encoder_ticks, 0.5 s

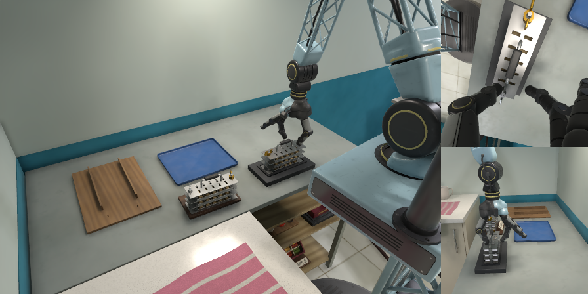R joints 9 31 -3 133 3 16 -25, 511 -94 946, -1 -1 -100, 98 18 -1, 46, tips 0 -37 177, 30 125 157, 0 32 178, -30 122 159. Torso joints 609. Base. Camera -162 745 1590, 67 -49 -56, -58 -82 1
2147,2403,2013,3561,2083,2235,1768,46,0,-37,177,30,125,157,0,32,178,-30,122,159,609,0,0,2048

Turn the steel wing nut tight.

2175,2424,2017,3504,2079,2269,1750,43,0,-34,176,30,124,157,0,32,178,-30,125,157,609,0,0,2048
